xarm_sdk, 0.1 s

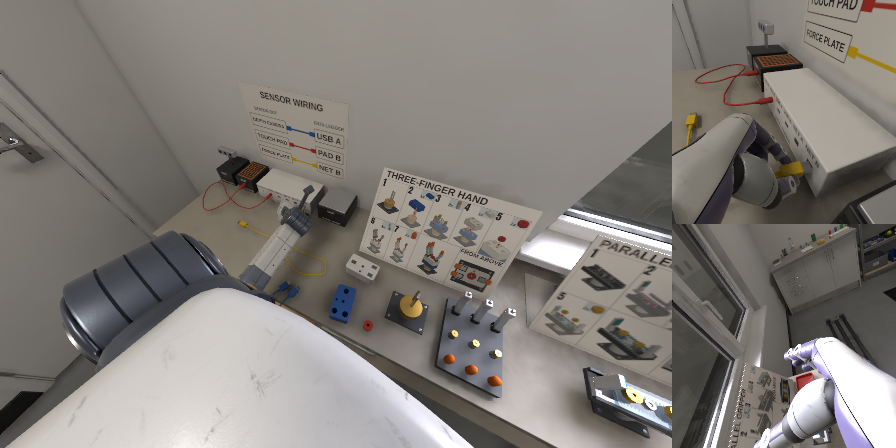R 430 -340 552, 86 -6 -50, -12 -99 -9, 96, tips 15 -12 123, 21 106 124, 4 106 125, -13 107 122, -28 104 102. L 481 530 46, 62 13 -77, 15 -99 -5, 4, tips 15 -33 124, 16 -58 125, 7 -45 62, -10 -44 56, -22 -42 51. Base. Head 39 51. Camera 109 48 685, 49 40 -77, 63 -78 0
right.set_servo_cartesian([430.4, -340.5, 552.4, -169.4, -59.4, -16.0])
right.set_gripper_position(850)
right.move_thumb(14.9, -12.0, 123.1)
right.move_index(21.1, 105.6, 124.2)
right.move_middle(3.9, 106.3, 125.3)
right.move_ring(-12.6, 106.7, 121.6)
right.move_little(-28.1, 104.4, 102.2)
left.set_servo_cartesian([480.6, 529.8, 46.1, -176.1, -39.2, 6.0])
left.set_gripper_position(34)
left.move_thumb(15.2, -32.8, 124.0)
left.move_index(15.8, -57.8, 125.4)
left.move_middle(6.6, -45.5, 62.2)
left.move_ring(-10.2, -43.5, 56.0)
left.move_little(-22.4, -42.1, 51.1)
base.move(0.0, 0.0, 0.0)
head.move(38.8, 50.7)

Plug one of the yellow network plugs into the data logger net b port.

right.set_servo_cartesian([430.5, -340.4, 552.3, -169.4, -59.4, -16.0])
left.set_servo_cartesian([483.2, 530.6, 46.3, -176.1, -39.2, 6.0])
left.set_gripper_position(0)
left.move_thumb(16.8, -52.7, 116.5)
left.move_index(19.3, -37.1, 116.3)
left.move_middle(6.6, -45.6, 62.3)
left.move_ring(-10.5, -43.4, 55.2)
left.move_little(-22.0, -42.1, 51.1)
